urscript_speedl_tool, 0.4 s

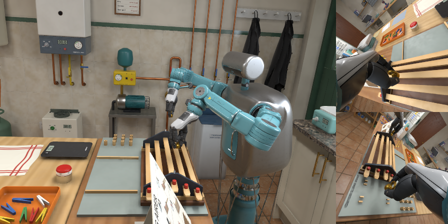R 43 472 1416, 0 100 0, -36 0 -93, 6, tips 16 32 124, 15 62 125, 7 45 63. L 67 466 1021, 0 100 0, 78 0 63, 6, tips 15 -33 124, 15 -63 125, 7 -45 63. Base. Camera 1516, 2 31 95, 100 -6 0

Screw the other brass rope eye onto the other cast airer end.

speedl(in_tool([-0.025, 0.001, -0.030, -0.01, 0.00, -0.43]), a=5) # right
rq_move(255) # right
set_thumb([0.000, -0.003, 0.001]) # right
set_index([0.000, 0.000, 0.000]) # right
set_middle([0.000, 0.000, 0.000]) # right
speedl(in_tool([0.000, 0.000, 0.000, 0.00, 0.00, 0.00]), a=5) # left
rq_move(255) # left
set_thumb([0.000, 0.000, 0.000]) # left
set_index([0.000, 0.000, 0.000]) # left
set_middle([0.000, 0.000, 0.000]) # left
set_base([0.000, 0.000, 0.000])
